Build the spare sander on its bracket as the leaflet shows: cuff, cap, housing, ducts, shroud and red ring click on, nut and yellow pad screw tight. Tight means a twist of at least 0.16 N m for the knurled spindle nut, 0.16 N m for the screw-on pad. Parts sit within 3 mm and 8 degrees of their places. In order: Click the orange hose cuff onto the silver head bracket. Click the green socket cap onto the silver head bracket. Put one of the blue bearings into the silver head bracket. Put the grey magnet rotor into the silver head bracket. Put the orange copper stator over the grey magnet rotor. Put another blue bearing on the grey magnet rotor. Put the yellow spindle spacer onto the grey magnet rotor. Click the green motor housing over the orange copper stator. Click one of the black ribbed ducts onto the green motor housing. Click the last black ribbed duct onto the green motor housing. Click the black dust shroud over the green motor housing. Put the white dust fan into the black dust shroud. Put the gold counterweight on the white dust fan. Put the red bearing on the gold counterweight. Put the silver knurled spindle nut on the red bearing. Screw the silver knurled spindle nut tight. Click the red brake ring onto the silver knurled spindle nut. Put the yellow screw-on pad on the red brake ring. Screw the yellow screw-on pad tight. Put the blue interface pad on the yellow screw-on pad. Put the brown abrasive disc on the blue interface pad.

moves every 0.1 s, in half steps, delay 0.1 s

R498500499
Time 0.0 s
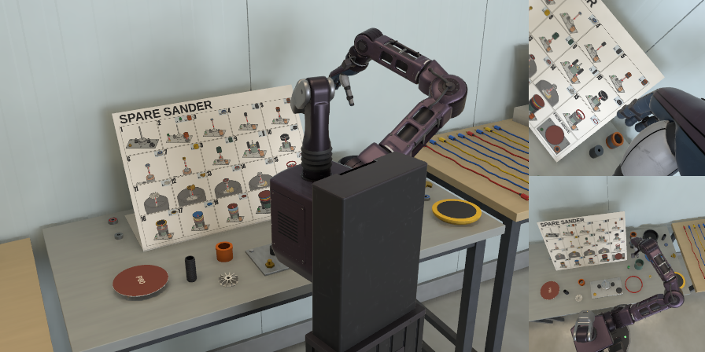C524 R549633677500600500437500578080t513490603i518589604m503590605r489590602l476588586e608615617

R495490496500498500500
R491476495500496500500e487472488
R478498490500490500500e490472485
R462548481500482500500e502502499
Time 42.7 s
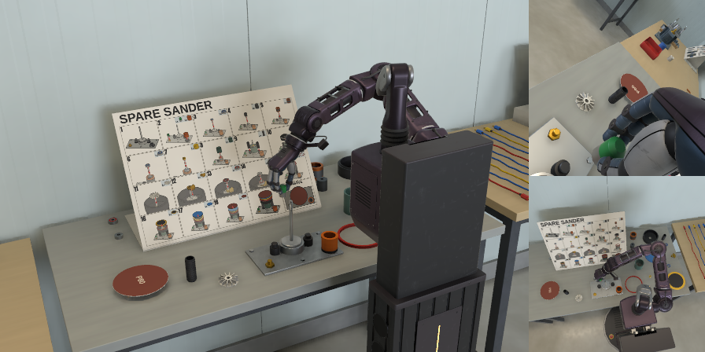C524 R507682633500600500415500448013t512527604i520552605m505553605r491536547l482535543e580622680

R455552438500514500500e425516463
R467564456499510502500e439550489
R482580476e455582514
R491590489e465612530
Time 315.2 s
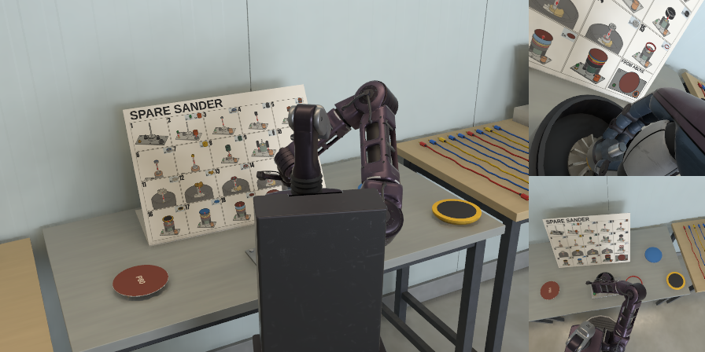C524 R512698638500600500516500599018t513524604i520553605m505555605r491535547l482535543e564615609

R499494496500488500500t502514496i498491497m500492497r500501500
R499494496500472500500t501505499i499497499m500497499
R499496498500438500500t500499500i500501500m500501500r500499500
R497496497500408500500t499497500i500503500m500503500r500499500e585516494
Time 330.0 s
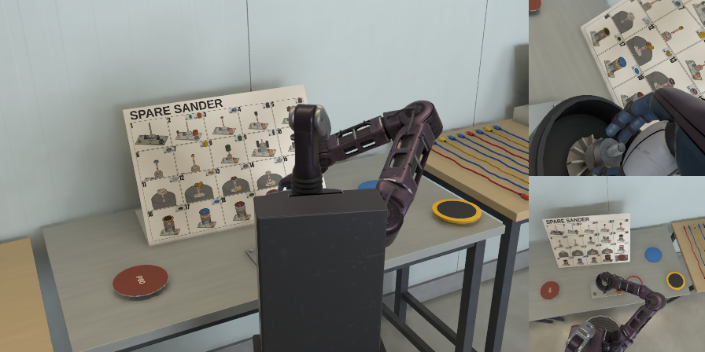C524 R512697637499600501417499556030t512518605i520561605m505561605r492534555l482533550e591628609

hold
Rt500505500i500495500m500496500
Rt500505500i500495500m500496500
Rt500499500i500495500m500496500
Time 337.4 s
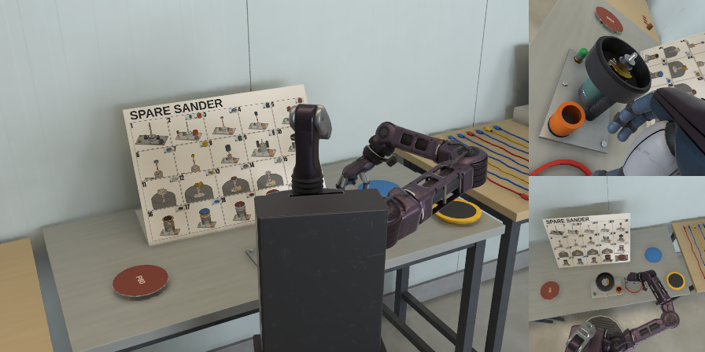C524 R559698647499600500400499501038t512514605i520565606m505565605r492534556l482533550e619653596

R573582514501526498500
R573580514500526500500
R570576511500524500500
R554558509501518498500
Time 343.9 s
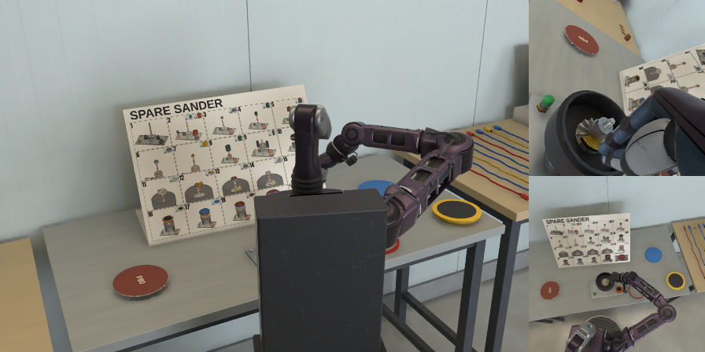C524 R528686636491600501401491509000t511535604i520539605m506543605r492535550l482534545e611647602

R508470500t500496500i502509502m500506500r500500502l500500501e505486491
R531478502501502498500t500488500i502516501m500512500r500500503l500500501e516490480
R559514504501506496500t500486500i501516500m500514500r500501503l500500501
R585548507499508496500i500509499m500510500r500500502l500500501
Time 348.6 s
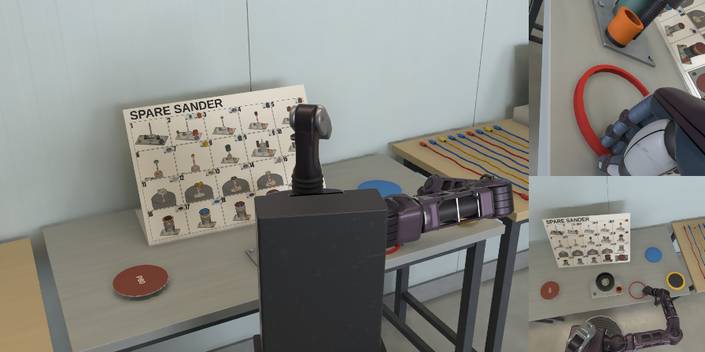C524 R590732642500600500403500526003t513529605i521545606m506545605r492533555l482533550e630666579

R498482499t501513495i498494497m499496497r500500498l500500498
R498472499t502517493i498492496m499494496r500500497
R498470499t502515494
R498476499t501515495i498491497m500493497r500500498l501500498
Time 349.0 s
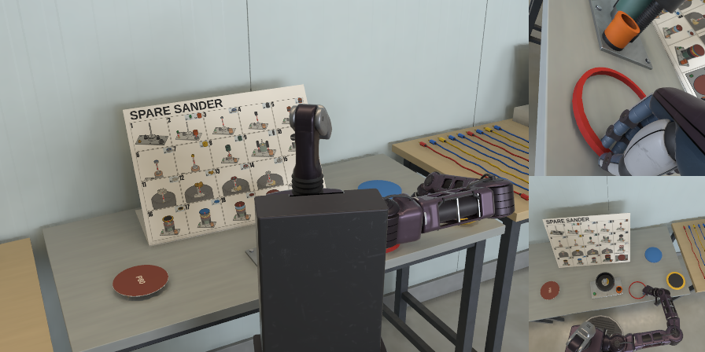C524 R590730642500600500403500526001t513531604i520545605m505545605r492533554l482533549e630666578

R498486499r500500498
Rt501514495r500500498l501500498
Ri497491496m499492496r500500498l500500498
hold
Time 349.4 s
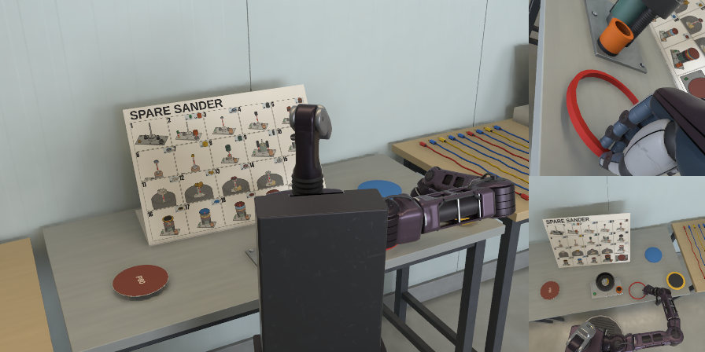C524 R590726642500600500404500526000t512532604i521544606m506545605r492533551l483533546e630665577

Rr500500498l500500498
hold
R499496498
R499492498
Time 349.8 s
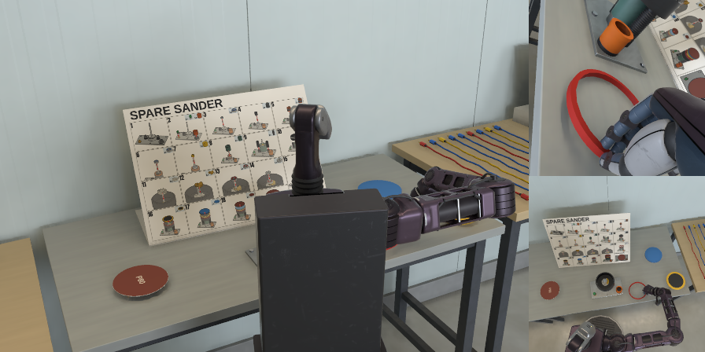C524 R590726642500600500403500526000t512531604i520544605m506545605r492533549l482533544e630665577

R498486499r500501499l500501499
R498482499
R498484499
R498488499
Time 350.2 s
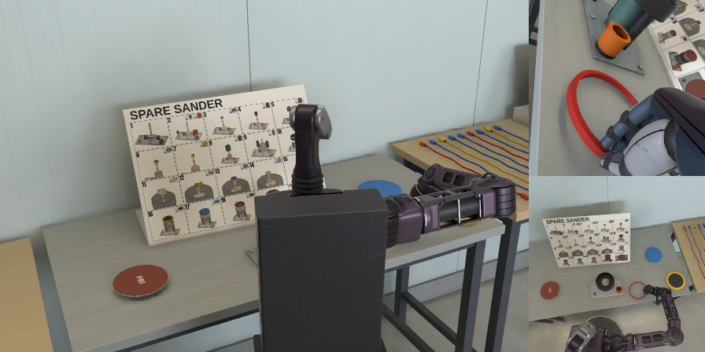C524 R590723642500600500403500526000t512531604i520544605m506545605r492534548l482534543e630665577

Rr499501499l500501500
hold
hold
R498482499
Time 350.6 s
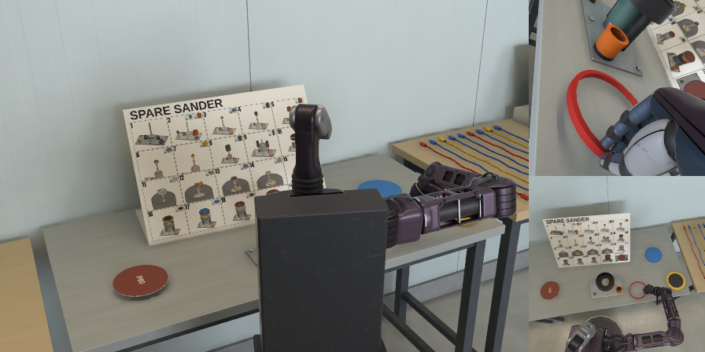C524 R590722642500600500403500526000t512531604i520544605m506545605r491535547l482535543e630664577

R494462498
R482446497
R470440496500498500500
R458438495499496502500
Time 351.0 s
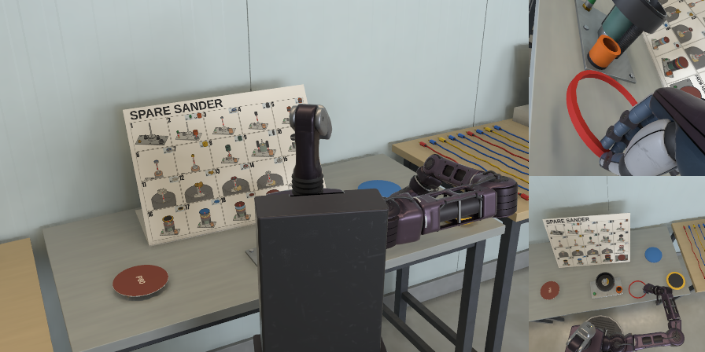C524 R588715642500600500403500526000t512531604i520544605m506545605r491535547l482535543e631663576

R452438495499496502500
R450442494499496502500e493476511
R450440494501496502500e494478513
R450440494501496502500e491478516
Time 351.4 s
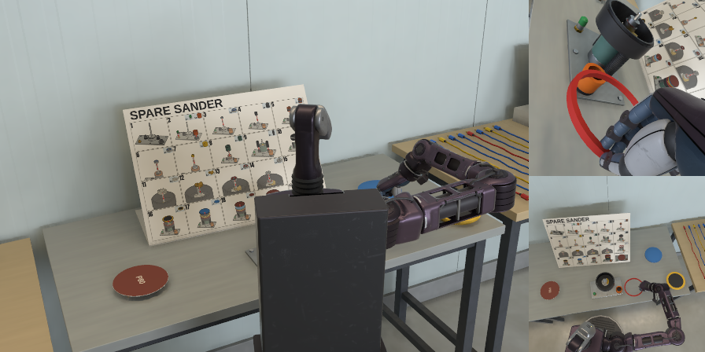C524 R579703641499600500403499523000t512532604i520544605m506545605r491535547l482535543e630660578

R450442494499496502500
R450442494499496502500
R450440494501496502500
R450442494501496502500i498492497r500501499
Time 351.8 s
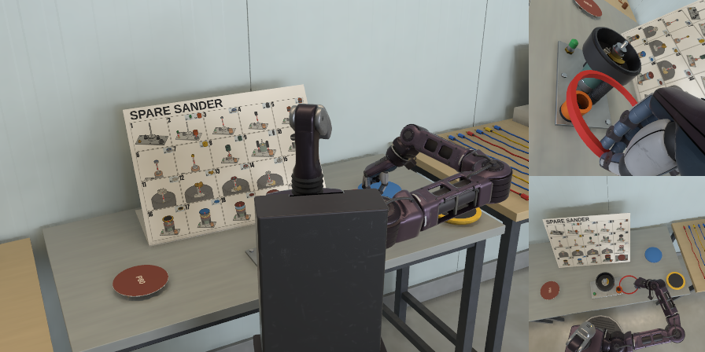C524 R570691640498600500402498521000t512532604i520544605m506545605r491535547l482535543e628656581

R448444494499496502500
R443454495499496504500
R439466494501494504500
R434478492501494504500
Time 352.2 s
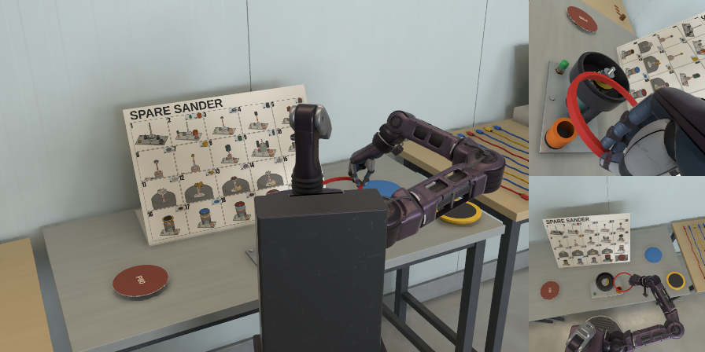C524 R559681639496600501402496518000t512532604i519544606m506545605r491536547l482535543e625652586

R430488491499494502500e477480529
R425496492501494502500e475480530
R424502491501494504500e473482532
R424504491501494504500
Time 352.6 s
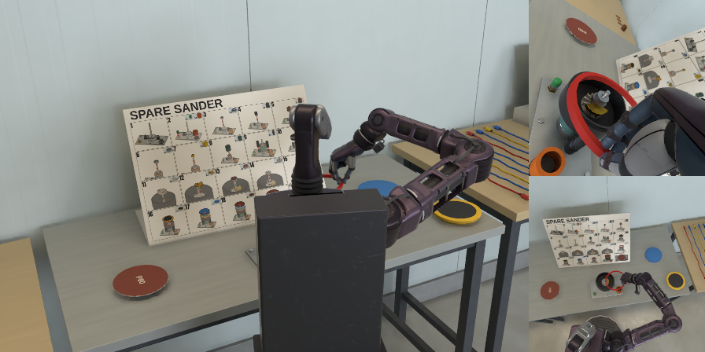C524 R545679638494600501401494513000t512532604i519544606m506545605r491536547l482535543e620647593

R424506491501494504500
R432512492501494502500
R440520492501496502500
R464530496
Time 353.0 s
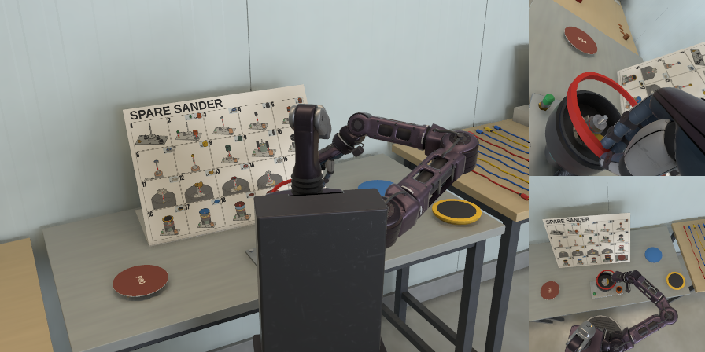C524 R531681636493600501401493509000t512532604i519544606m506545605r491536547l482535543e613645600

R484536498
R497526497499500502500
R499510498
hold
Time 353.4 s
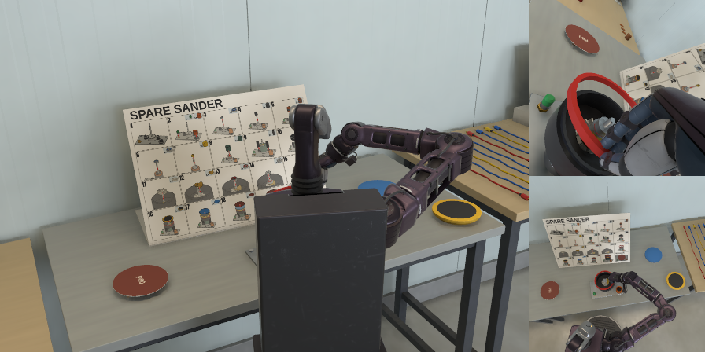C524 R528687636491600501401491509000t512532604i519544606m506545605r491536547l482535543e611647603

hold
R498506499501500502500
R498514501501500504500
R497526503502500509500e507518498
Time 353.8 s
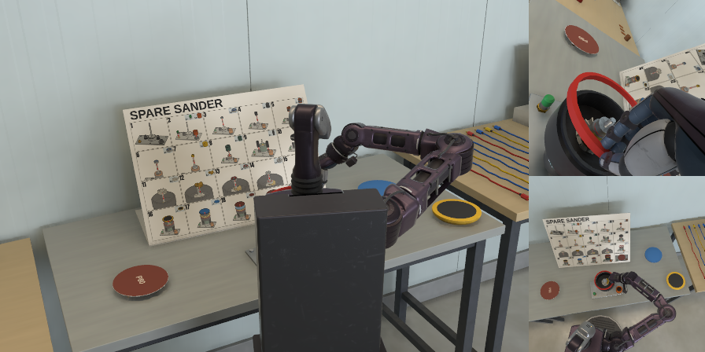C524 R528688636490600501401490509000t512532604i519544606m506545605r491536547l482535543e612647603

R496532505503500511500e509522496
R497530503e507520498
R499522502e505510497
R502514499
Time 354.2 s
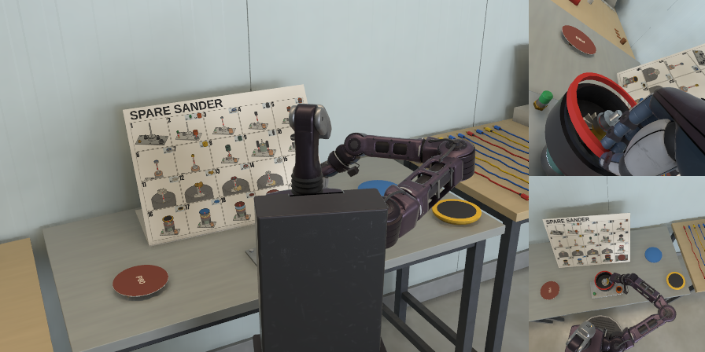C524 R527693637485599502402485509000t512532604i519544606m506545605r491536547l482535543e613651602

R506506500
R507506498
R502508499t502513495m499491495r500501500
R499508498
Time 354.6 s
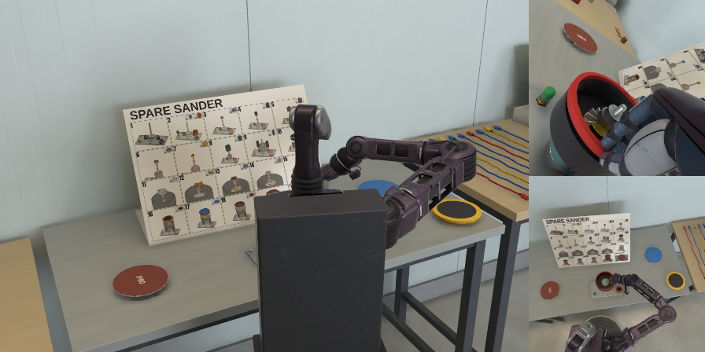C524 R528695637485599502402485509000t512532604i519545606m506545605r491536547l482535543e614652602

R498506499
hold
hold
hold
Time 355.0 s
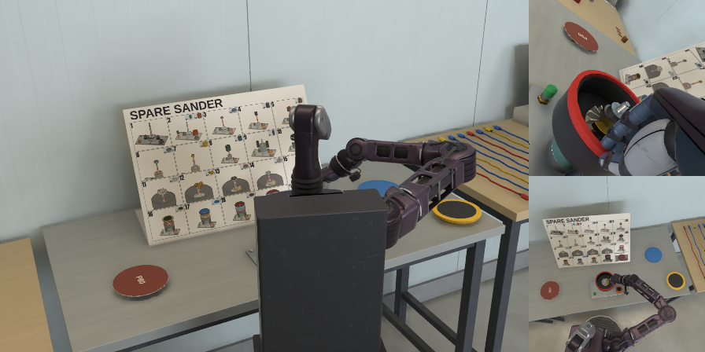C524 R528696637485599502402485509000t512531604i519544606m506544605r492536547l482535543e614653602

Rt501507498i500496499m499496498
Rt500499500i500499500m500499500
Rt500498500i500502500m500502500
Rt500496500i499504500m500504500
Rt500490500i500515500m500512499r500500501l500500501
Ri500512499r500500503l500499503
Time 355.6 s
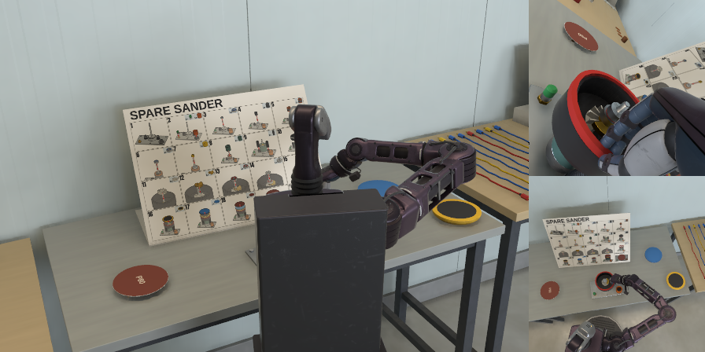C524 R528696637485599502402485509005t512529604i520546606m506547605r492536547l482535543e614653602

Rt500495500i500508499m499507500r500499504l500499502
Ri500501499r500498506l501498504
Rt500501500l500500503
Rr500500503
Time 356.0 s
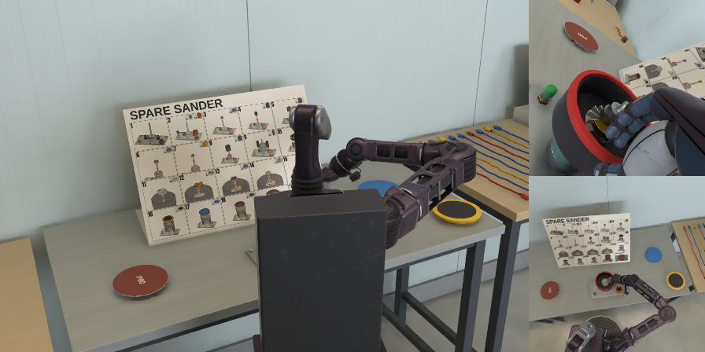C524 R528696637485599502402485509023t512521604i520557605m506557605r492535551l482534546e614653602

Rr500500502l500500501
Rl500500501
hold
R496496499r500499501l500500501
R492472498
R484448498499500496500l501499501
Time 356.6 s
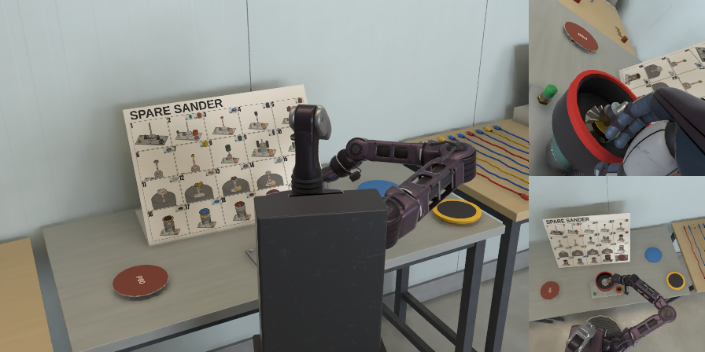C524 R528696637485599502402485509022t512522604i520557605m505557605r492534555l482534549e614653602

R461438498499500489500
R445448497498500485500
R455468498
R480488499
